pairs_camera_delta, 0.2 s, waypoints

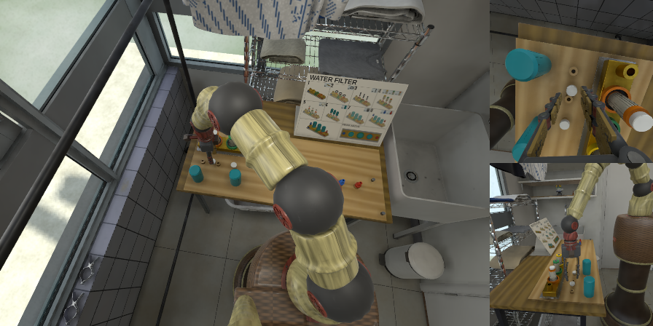R -159 -31 1113, 0 45 89, -5 -89 45, 41. Base. Camera 1069, 0 -44 -90

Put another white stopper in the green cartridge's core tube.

position x=+0 y=+6 z=+11 rotation rx=+0.1 ry=-0.3 rz=+0.2 | base forward=+0 left=+0 turn_left=+0.0
